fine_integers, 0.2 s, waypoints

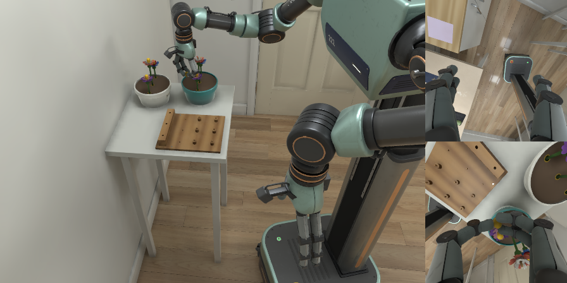R 476 -441 170, 0 -1 -100, 50 -87 1, 3, tips 0 -12 129, 12 8 130, -12 10 131. L 372 360 337, 0 0 -100, 0 -100 0, 126, tips 0 75 145, 12 -74 147, -12 -74 147. Base. Camera 586 713 931, -12 -71 -69, -98 19 -2
47577,-44133,16991,30262,8055,9,339,0,-1192,12939,1152,753,13036,-1151,962,13066,37164,36030,33650,31400,0,-35,12610,0,7514,14544,1152,-7409,14653,-1151,-7409,14653,0,0,0

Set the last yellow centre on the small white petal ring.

45264,-47868,20096,29426,10959,-72,0,0,-992,12839,1152,655,12985,-1151,736,12948,37137,36022,33664,31402,0,-43,12610,0,7515,14544,1152,-7409,14652,-1152,-7409,14653,-4,3,1
